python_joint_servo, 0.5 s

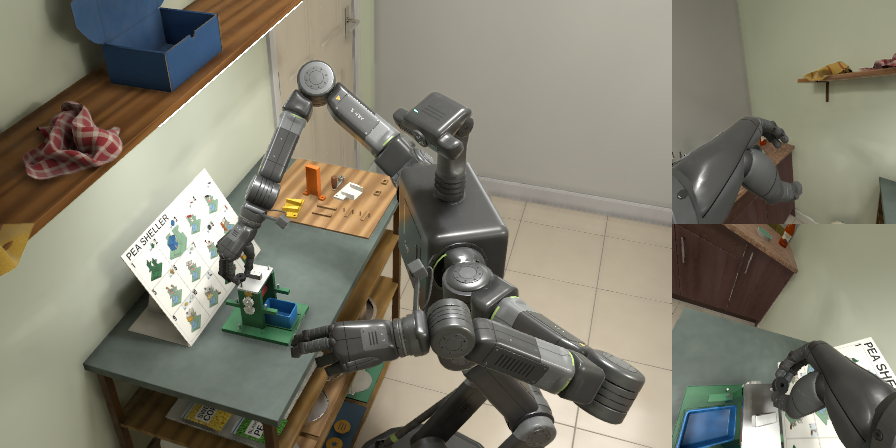R joints -47 143 27 115 76 -17 51, 462 -173 184, 0 1 -100, 84 54 0, 19, tips 15 29 124, 23 62 125, 6 62 125, -10 43 56, -22 42 51. L joints 84 118 -48 123 -70 41 -141, 334 420 508, 61 -45 -65, -80 -35 -50, 61, tips 15 -8 124, 24 -85 125, 6 -85 125, -10 -40 66, -21 -39 59. Torso joints 367. Base. Camera 406 1268 1382, -11 -80 -59, -99 16 -3
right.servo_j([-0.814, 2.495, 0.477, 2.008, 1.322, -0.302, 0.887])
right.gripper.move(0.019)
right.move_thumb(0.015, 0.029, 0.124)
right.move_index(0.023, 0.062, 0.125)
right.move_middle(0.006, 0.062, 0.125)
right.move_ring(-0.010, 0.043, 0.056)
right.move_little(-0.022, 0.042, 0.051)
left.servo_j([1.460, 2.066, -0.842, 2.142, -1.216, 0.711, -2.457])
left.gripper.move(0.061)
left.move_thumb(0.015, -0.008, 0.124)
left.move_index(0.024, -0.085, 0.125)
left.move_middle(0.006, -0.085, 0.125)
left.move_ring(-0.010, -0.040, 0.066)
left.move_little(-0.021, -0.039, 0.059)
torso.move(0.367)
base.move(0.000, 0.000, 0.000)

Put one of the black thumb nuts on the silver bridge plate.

right.servo_j([-0.815, 2.486, 0.474, 2.012, 1.309, -0.302, 0.892])
right.gripper.move(0.003)
right.move_thumb(0.016, 0.037, 0.122)
right.move_index(0.023, 0.059, 0.124)
right.move_middle(0.006, 0.057, 0.123)
right.move_little(-0.022, 0.042, 0.052)
left.gripper.move(0.062)
left.move_little(-0.021, -0.039, 0.060)
